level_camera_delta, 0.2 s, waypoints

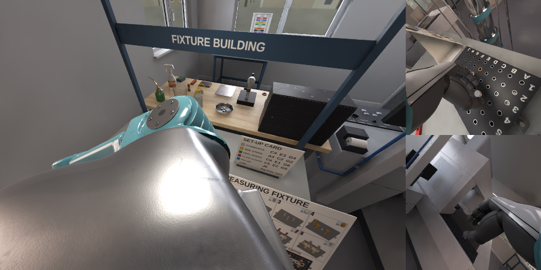R 522 286 -270, 56 83 9, 81 -56 14, 26, tips 15 26 125, 24 67 125, 6 67 126. L -179 670 333, -21 98 5, -79 -20 59, 31, tips 15 -24 124, 24 -69 125, 7 -70 125. Base. Head 80 46. Camera 734, 0 71 70, 100 0 0

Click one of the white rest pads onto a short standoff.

R500500500500499500501t500500500i500500500m500500500 L500476500500500498501t500500500i500500500m500499501 B500500500 E499500
